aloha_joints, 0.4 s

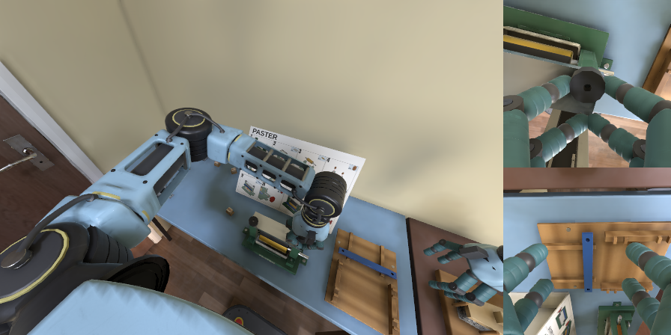R joints 72 74 -81 101 96 -77 -155, 456 -325 141, 0 24 -97, -100 0 0, 66, tips 19 -41 131, 19 41 131, -19 41 131, -19 -41 131. L joints 91 21 -101 111 -94 80 14, 367 6 145, 1 0 -100, 23 -97 0, 22, tips 19 19 131, 19 -19 131, -19 -5 126, -19 6 127. Torso joints 713. Base. Camera 126 37 636, 62 34 -71, 48 -88 0
[1.587, 0.359, -1.756, 1.938, -1.634, 1.398, 0.243, 0.20, 0.019, 0.019, 0.131, 0.019, -0.019, 0.131, -0.019, -0.005, 0.126, -0.019, 0.006, 0.127, 1.263, 1.285, -1.408, 1.762, 1.681, -1.342, -2.699, 0.59, 0.019, -0.041, 0.131, 0.019, 0.041, 0.131, -0.019, 0.041, 0.131, -0.019, -0.041, 0.131, 0.713, 0.000, 0.000, 0.000]

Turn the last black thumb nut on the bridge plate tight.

[1.604, 0.426, -1.771, 1.970, -1.626, 1.385, -0.939, 0.07, 0.018, 0.003, 0.125, 0.019, 0.005, 0.121, -0.019, 0.003, 0.122, -0.019, -0.002, 0.122, 1.264, 1.287, -1.408, 1.766, 1.680, -1.342, -2.697, 0.59, 0.019, -0.041, 0.131, 0.019, 0.041, 0.131, -0.019, 0.041, 0.131, -0.019, -0.042, 0.131, 0.713, 0.000, 0.000, 0.000]
